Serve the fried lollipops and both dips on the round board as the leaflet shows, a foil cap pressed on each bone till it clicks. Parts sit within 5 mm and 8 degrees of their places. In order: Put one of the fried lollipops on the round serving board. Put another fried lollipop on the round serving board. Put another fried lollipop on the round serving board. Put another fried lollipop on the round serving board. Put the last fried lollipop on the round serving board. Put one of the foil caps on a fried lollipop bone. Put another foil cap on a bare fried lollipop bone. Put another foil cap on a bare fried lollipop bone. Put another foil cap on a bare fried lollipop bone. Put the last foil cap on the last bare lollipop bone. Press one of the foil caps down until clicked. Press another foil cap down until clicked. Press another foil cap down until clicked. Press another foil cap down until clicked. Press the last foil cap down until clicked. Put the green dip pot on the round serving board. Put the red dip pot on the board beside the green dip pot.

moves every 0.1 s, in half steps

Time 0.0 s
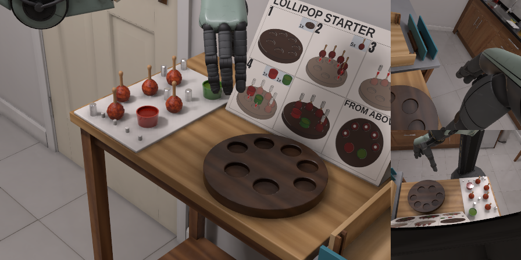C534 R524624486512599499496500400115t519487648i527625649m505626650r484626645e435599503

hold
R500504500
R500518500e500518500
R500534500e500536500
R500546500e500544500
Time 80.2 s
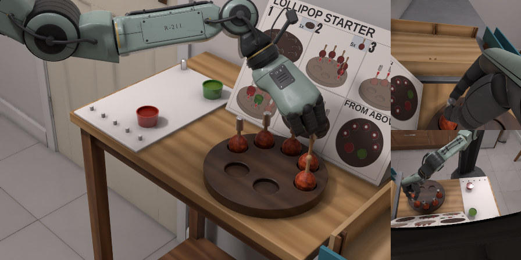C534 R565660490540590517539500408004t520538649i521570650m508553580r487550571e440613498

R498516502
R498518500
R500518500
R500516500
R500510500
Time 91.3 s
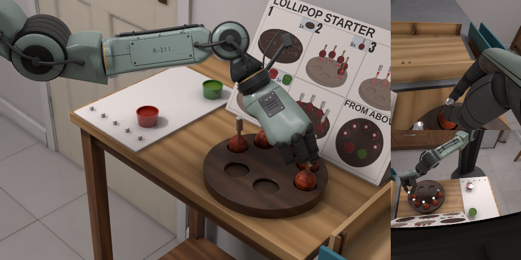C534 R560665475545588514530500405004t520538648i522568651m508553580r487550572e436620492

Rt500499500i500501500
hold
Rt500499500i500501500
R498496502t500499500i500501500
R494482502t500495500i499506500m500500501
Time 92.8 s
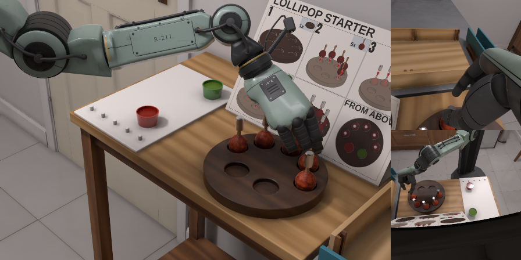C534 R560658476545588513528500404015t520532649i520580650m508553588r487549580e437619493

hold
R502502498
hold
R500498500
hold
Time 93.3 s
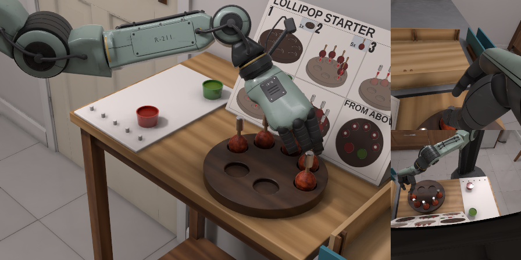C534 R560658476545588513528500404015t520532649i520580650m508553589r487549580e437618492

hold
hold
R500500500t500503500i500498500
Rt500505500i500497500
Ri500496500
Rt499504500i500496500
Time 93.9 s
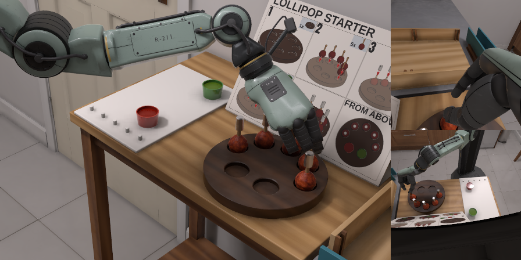C534 R560658476545588513528500404009t520537649i521576650m508553589r487549580e437618492

Rt499504500i500496500
Rt500504500i501496500
Rt500504500i500496500
Rt500504500i500496500
Rt500504500i500496500
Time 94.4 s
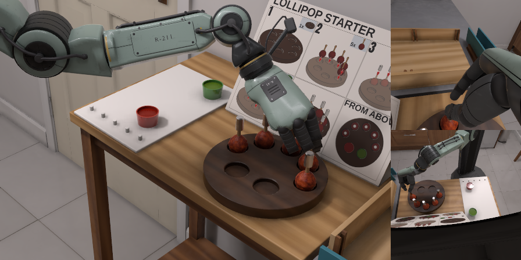C534 R560658476545588513528500404000t519542649i521571650m508553589r487549580e437618492

Rt500504500i500496500
Rt500505500i500496500
Rt500505500i501496500
Rt500505500i501495500
Rt500502500
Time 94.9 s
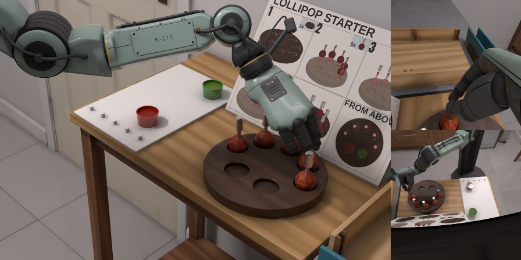C534 R560658476545588513528500404000t520548649i522565651m508553589r487549580e437618492

R500506500t500505499i500495499m500500499r500500499
R500518500t501507498i501494498m500500496r500500496
R498524500t500506498i500495498
R498524500m500500496r500500496
R500520500m500500497r500501497
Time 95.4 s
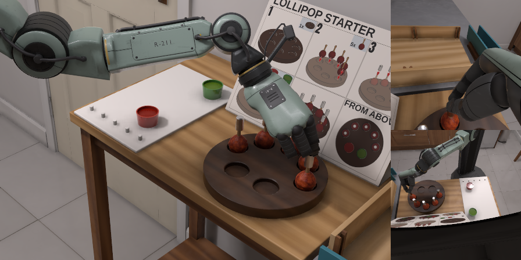C534 R560662476546588513528500404000t520550649i522564650m508553584r487549575e436619492

R498526500t500505498i501494498m500500497r500501497
R500528500t500506498m500500497r499501497
R500530500
Rm500500498
Rr500500499
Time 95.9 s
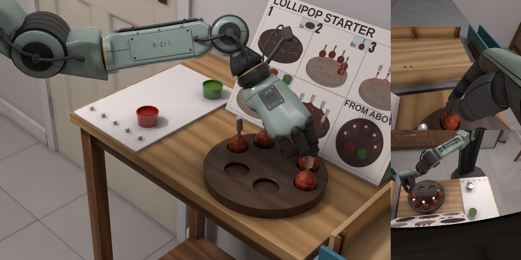C534 R560662476546588514528500404000t521550648i522564650m508553580r486550572e436619493

hold
hold
R500508498
R500492502
R506486518500496502500
R510486538500494500500
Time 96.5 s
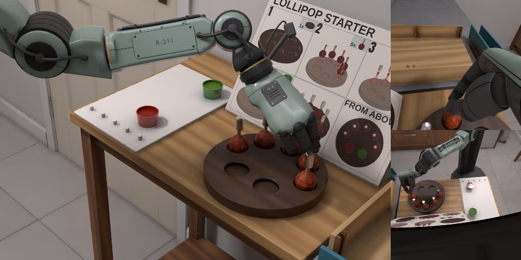C534 R561661478545588515530500405000t520550648i522564650m508553580r486550571e437619493

R512486552500494500500
R514490560500492500500
R512504548500492500500
R508516528
R504520514500498500500
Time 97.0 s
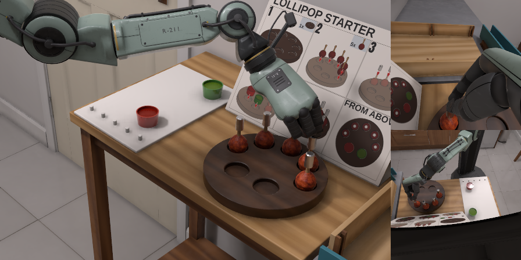C534 R564662490544588517535500406000t520550648i522564650m508553580r486550571e439614498

R500518504t500505499i501495499
R498522500t500506498i501494498m500500501r500500501
R498526498
R500528498m499500500r501500500
R502528498m500500499r500500499
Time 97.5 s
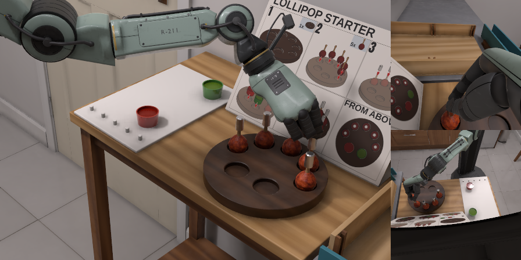C534 R565662491545588517536500407000t521550648i522565650m508553581r487550572e439614499

R500528498t499505499
R498524498
R498508498
R500490500
R494486516500498502500
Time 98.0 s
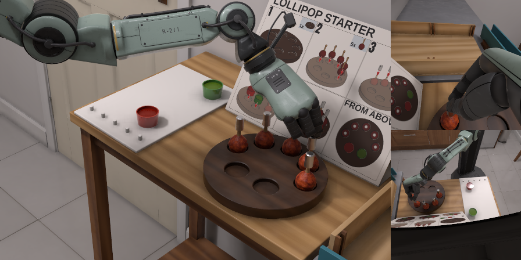C534 R564661491544588517536500407000t520550649i522565650m508553580r486550571e439614499

R482486534500494500500
R472490548500494500500
R472490554500494500500
R480504542500494500500
R488518526500496500500
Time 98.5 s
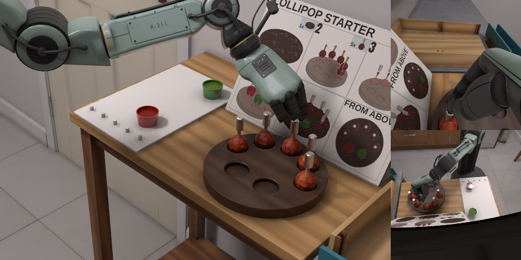C534 R558660503543588519541500409000t520550649i522565650m508553580r486550571e434621503

R494522510500498500500
R498520502t500504499i501495499m500500501r500500501
R498528500t500505498i501494498
R500532500t499504498i501494498
R502534500m500500499
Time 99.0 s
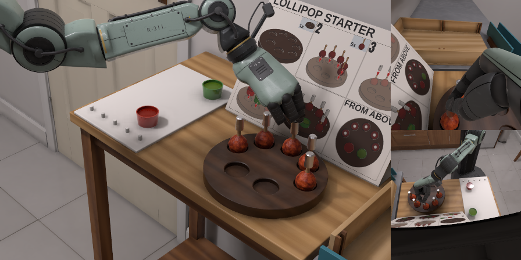C534 R558662504544588520542500409000t522551648i522565651m508553581r486550572e433622503

Rm500500499r500500499
R502534498t498503499
R502530498t498502499i501495499
R500514500
R498496502
R484490508498498502500
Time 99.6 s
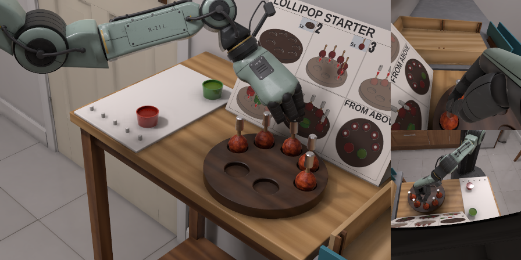C534 R557661505542588520542500409000t520549648i523565651m508553580r486550571e433622503

R464490516498496500500t499502499i500498499
R448488522500496500500m500500501r500500501
R446490524500496500500m500500502
R458504520500496500500r500500502
R474518514
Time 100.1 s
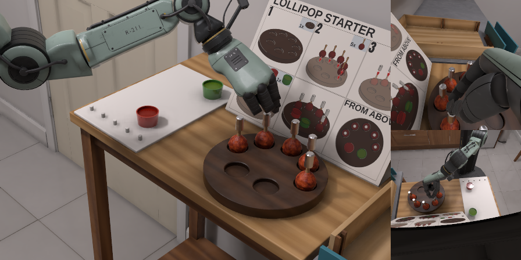C534 R545660510542588521545500411000t520549648i522565650m508553582r486550572e423632505

R488522506
R496520502
R498526500t499503499i501496499
R502530498m500500499r500500499
R504532498
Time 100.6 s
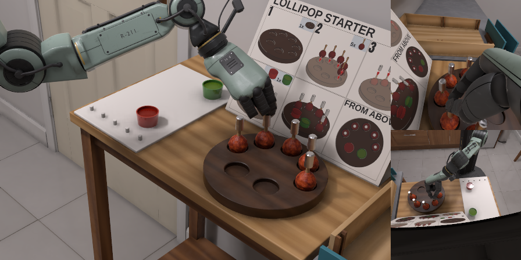C534 R544662511543588522545500411000t522550647i523565651m508553581r486550572e421634505

R502532498
Rm500500499r500500499
Rt497501499
hold
Ri501497499
R504528500
R504510500i500497499
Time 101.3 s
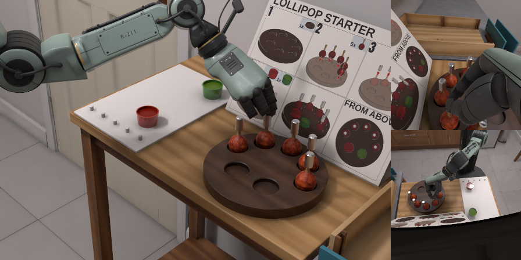C534 R543662511543588522545500411000t523550647i523566651m508553580r486550571e421634505

R500492498
R484488494
R462488488t498500500i500499500
R446488482m500500501r500500501
R442490482500502500500t499501499i500498499
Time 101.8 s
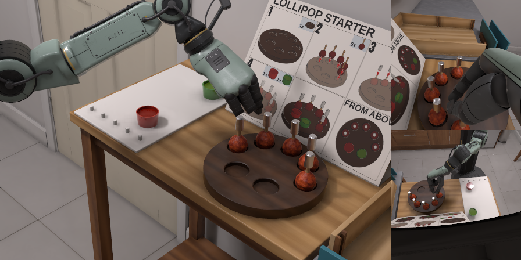C534 R534659508542588521545500411000t520549647i523565651m508553581r486550572e416638503

R456506486t500503499i501496499
R474518492
R488522496t500502500i500498500
R494520498
R498518498i500498499
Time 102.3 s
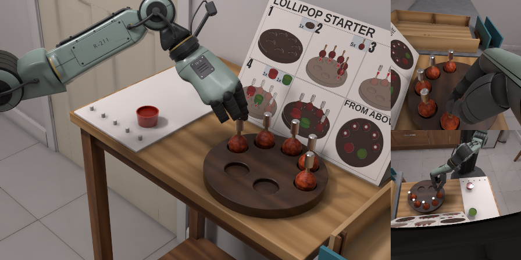C534 R529662506543588521544500410000t521549647i523565651m508553581r486550572e409643502

R500524500t499504499i500496498
R502526500
R502526500m500500499r500500499
Rt499504500i501494499
hold
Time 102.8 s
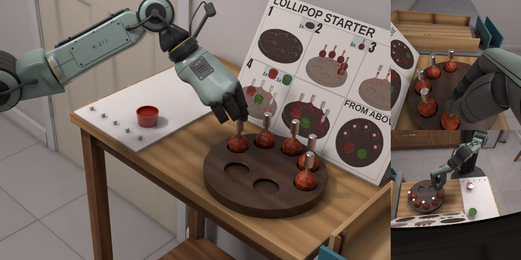C534 R529662507543588521544500410000t522550648i523565651m508553580r486550571e409643501

Ri501494498
Rt498504499
R502522500
R502506500t497493501i499504500m500500502r500500502
R502488502t497472502i497524501m500500506r500499505
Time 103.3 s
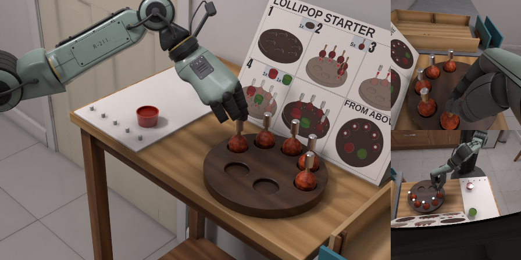C534 R529662506542588521544500410000t521548648i522567651m508553581r486550572e409643502

R496476516498498502500t498463502i497533500m500500509r500499507
R488474534500496500500t500463500i498534499m500500503r500499506
R478492558500492500500t500479498m500500503
R472514578500490500500m500500502
R469526584500488500500t500497499
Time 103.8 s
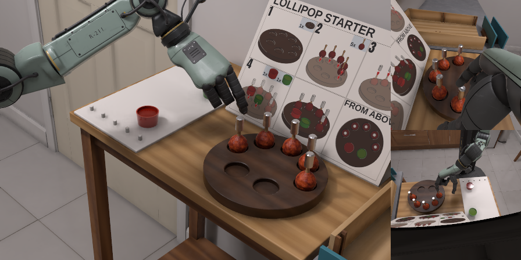C534 R524661521541588524550500413052t520508648i520605650m508553589r486549579e407644506

R469528584500488500500
R469526582500488500500
R469524582500488500500
R469524582502488500500
R469526584502488500500
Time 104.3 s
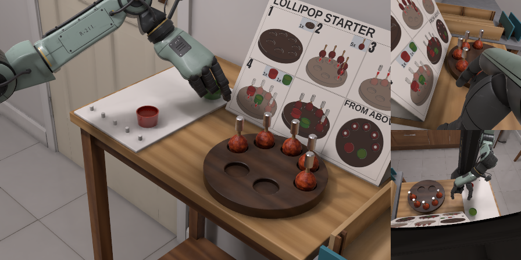C534 R516668545538588528559500420053t520507648i520605650m508553590r486549579e401646512

R470524580500488500500
R472522574500488500500
R478516560500492500500
R486512542502494500500
R494506522
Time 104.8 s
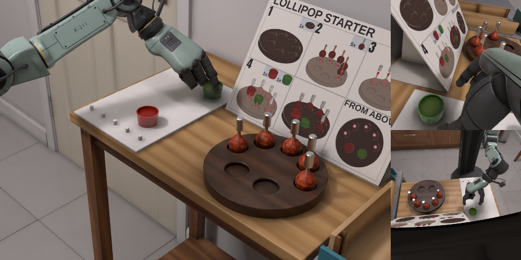C534 R510673562536588531566500425053t520507648i520605650m508553590r486549579e397646518

hold
R498500500
hold
hold
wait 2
R500498500
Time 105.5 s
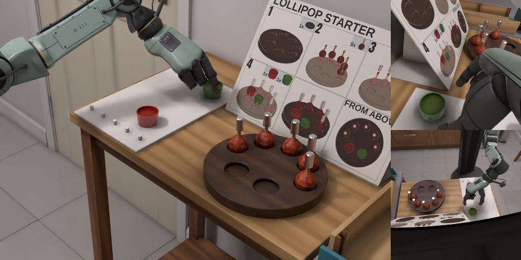C534 R509673562535588531566500425053t520507648i520605650m508553590r486549579e397646518

hold
hold
hold
R508510508t500506501i500497500
R516518514t500507501i500496500
R520524518t500506500i500496500
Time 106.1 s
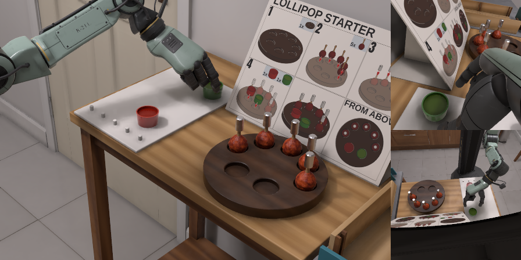C534 R511675563535588531566500425048t520511649i520603650m508553590r486549579e399645519

R520526520t500503500i500496500
R518520518500500500500t500503500i500496500
R514516514t500504500i500495500
R512512510i500495500
R508510506t500504500i500495500
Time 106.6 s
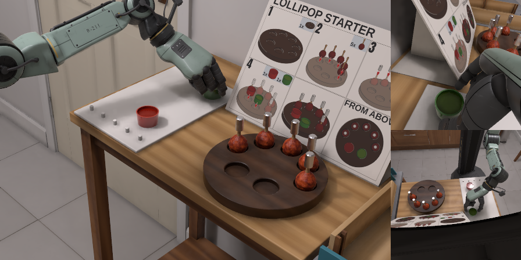C534 R516680568535588531566500425039t520517649i520596650m508553590r486549579e403641522

R506506504t500504500i500495500
R504502504i500495500
R502502502t500504500i500495500
Rt500504500i500495500
R500500500t500504500i500499500
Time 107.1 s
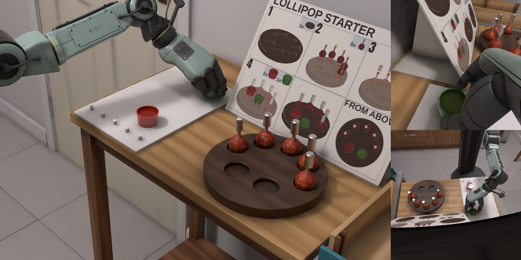C534 R517681569535588531566500425030t520522649i520590650m508553590r486549579e403641522

Rt500501499i500497499
Rt500505499i500494499m500500498r500500498
Rt501508499i501490499m500499496r500500496
R500496500i501491499
R502478494t500510499i501491499m500500496r500500497
R504456486500502500500m500500496r500500497
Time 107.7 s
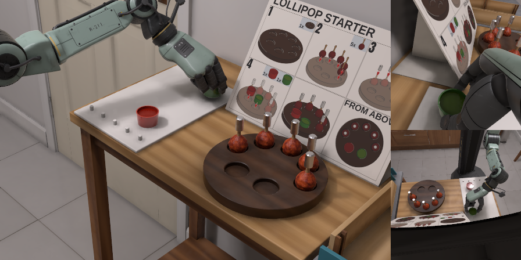C534 R517678568535588531566500425029t519522649i520588650m508552585r486549575e404641522

R510440464500508500500m500500496r500500497
R514432442500512500500t501509499m500500496r500501497
R520442422500512500500m500500496r500501497
R525458410500514502500
R525470404498514502500m500500497r500501497
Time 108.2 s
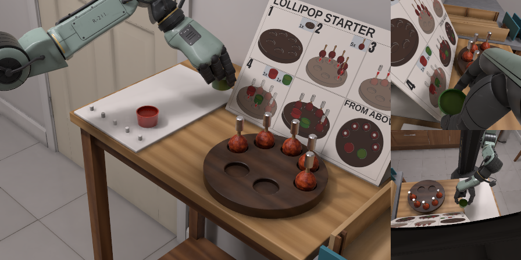C534 R522663548538588527557501418029t519523649i519588650m508552579r486550570e407640518

R527472402498514500500
R525474402500514500500m500501498r500501498
R527474402500514498500
R527474402498514500500
R525474404498514500500
